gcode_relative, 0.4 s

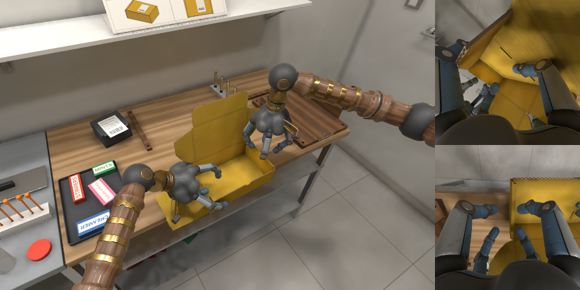R 724 -137 951, 0 3 -100, 67 74 3, 64, tips 0 -42 179, 42 0 178, 0 42 179, -42 0 179. L 709 95 888, 3 -77 -64, -2 64 -77, 52, tips 0 29 177, 89 0 178, 0 -42 179, -94 -4 179. Base. Camera 263 338 1607, 60 -36 -72, -49 -87 3

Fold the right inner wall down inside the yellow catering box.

T1 G91 G1 X0.3 Y-13.4 Z-13.2 A0.0 B0.0 C0.0 S64.1
T2 G91 G1 X-0.1 Y-0.4 Z0.1 A0.0 B0.0 C0.0 S65.5
T2 M100 (thumb) 0.0 6.8 2.0
T2 M100 (index) -4.9 1.3 0.6
T2 M100 (ring) 4.1 5.4 1.1
